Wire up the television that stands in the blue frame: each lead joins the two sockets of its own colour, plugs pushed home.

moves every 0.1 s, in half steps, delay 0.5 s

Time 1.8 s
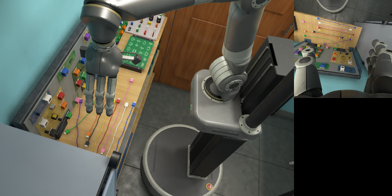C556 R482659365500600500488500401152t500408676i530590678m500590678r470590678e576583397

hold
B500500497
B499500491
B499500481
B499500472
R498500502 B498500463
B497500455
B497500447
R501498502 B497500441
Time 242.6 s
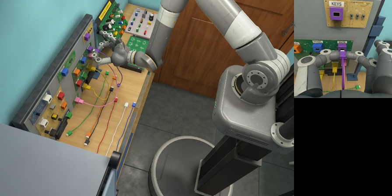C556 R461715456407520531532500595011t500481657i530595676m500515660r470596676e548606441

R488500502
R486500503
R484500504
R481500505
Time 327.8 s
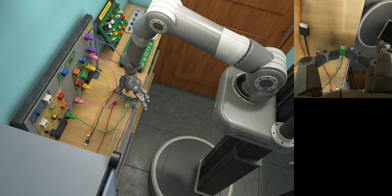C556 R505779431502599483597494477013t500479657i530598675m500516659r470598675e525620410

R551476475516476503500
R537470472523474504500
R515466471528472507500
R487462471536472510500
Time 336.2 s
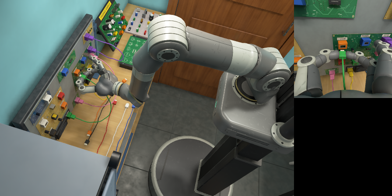C556 R449720420412519543543500590013t500479658i530595676m500516660r470595676e524611371

R566500482t500521487i500501499m500468478r500501500e504496482
R572500480t500521486i500497501r500497501e503498484
R573500480i500496502r500496502e501502485
R577500478500500500500e501506480
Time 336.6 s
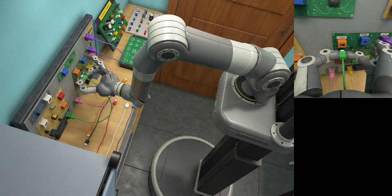C556 R453720420412519543544500590012t500480658i530596676m500516660r470596676e524611371

R579502477i500498501r500498501
R580506481
R578512486501502497500
R563528503501504491500
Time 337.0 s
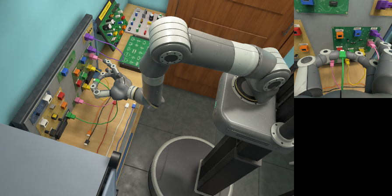C556 R468720415412519543543500590011t500480657i530598675m500515659r470597675e525610368

R539544520502504489500
R511556541501502491500
R485562552500498494500
R463556556498492501500
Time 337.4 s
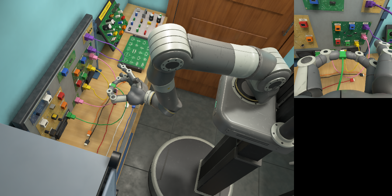C556 R486721411412520543544500590011t500481657i530595676m500515659r470595676e525612364

R446546556495490510500
R434532547496488512500
R428520537497490510500
R426508529498494505500e498510511
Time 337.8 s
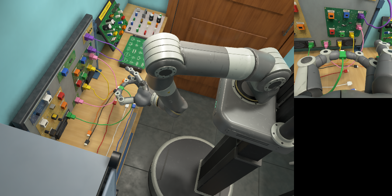C556 R492731417414526544545496589011t500481657i530595676m500515659r470595676e522620364

R427502522e500498500
R430498519t500521487i500499500m500467477e501490496
R436496517
R447498513
